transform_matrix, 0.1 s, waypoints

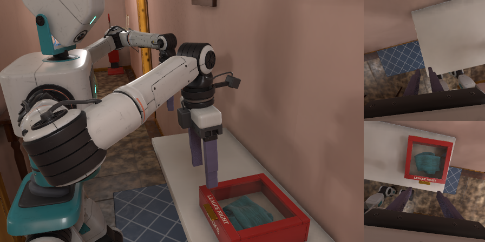R 381 -352 186, 6 0 -100, 5 -100 0, 84. L 419 236 132, 0 0 -100, -9 -100 0, 28. Base. Camera 206 -922 566, 20 90 -39, 97 -23 -4
right matrix: 0.997 0.055 0.061 0.381 0.055 -0.999 0.003 -0.352 0.061 0.001 -0.998 0.186; gripper: 0.084
left matrix: 0.996 -0.085 -0.001 0.419 -0.085 -0.996 0.001 0.236 -0.001 0.000 -1.000 0.132; gripper: 0.028
base: 0.000 0.000 0.000

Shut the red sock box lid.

done
